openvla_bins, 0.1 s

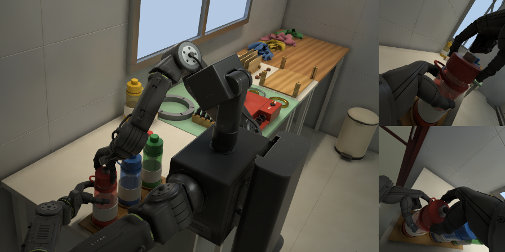R -244 140 1148, -13 85 51, -66 -46 60, 55, tips 11 5 104, 20 72 105, 5 73 105, -9 36 47, -18 35 43. L -259 202 1182, 80 13 58, 45 51 -73, 61, tips 12 -3 105, 20 -77 106, 6 -76 105, -9 -35 47, -18 -35 43. Base. Camera 1736, 13 -85 -51

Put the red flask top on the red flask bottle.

128 128 128 128 128 128 133 127 120 128 129 132 128 128 132 128 128 128 128 128 128 128 128 128 128 128 128 128 147 128 128 128 128 128 128 128 128 128 128 128 128 128 128 128 128 128 128
